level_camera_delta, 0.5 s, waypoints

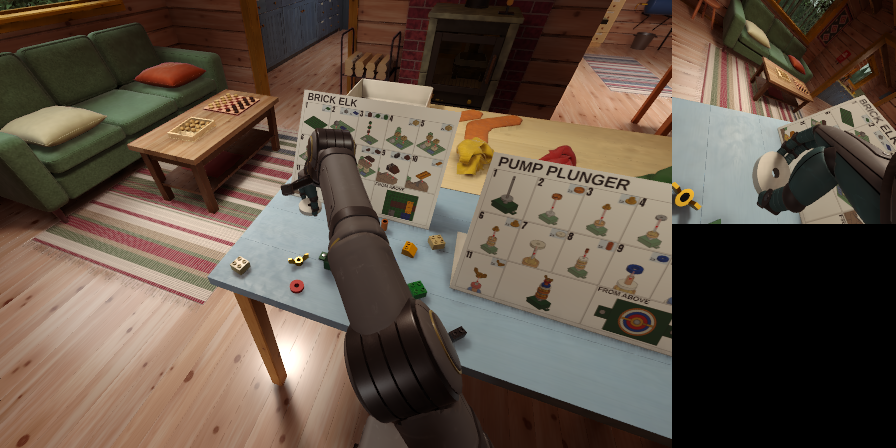R -57 423 507, 0 100 1, -36 -1 93, 43, tips 13 9 105, 20 65 105, 5 65 105. Base. Head 22 44. Camera 1341, 0 69 72, 100 0 0

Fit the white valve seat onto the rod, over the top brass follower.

R570415445500498500485t500511499i499494499m500494499 B500500500 E500500
